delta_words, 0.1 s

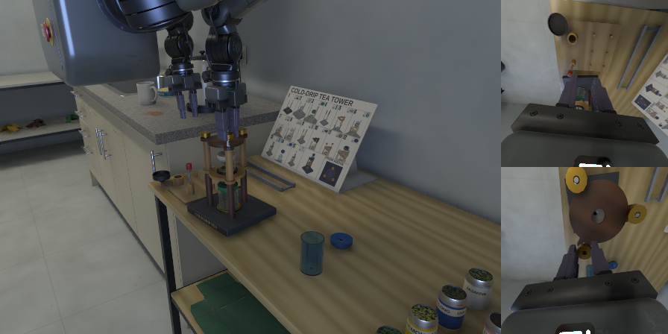R -63 290 931, 0 100 0, 69 0 72, 27. L -202 306 1200, 8 98 -15, 88 0 47, 28. Base. Camera 1312, -1 38 93, 100 2 0

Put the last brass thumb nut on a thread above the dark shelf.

R down 5 near 1 close 5 L right 0 B500500500
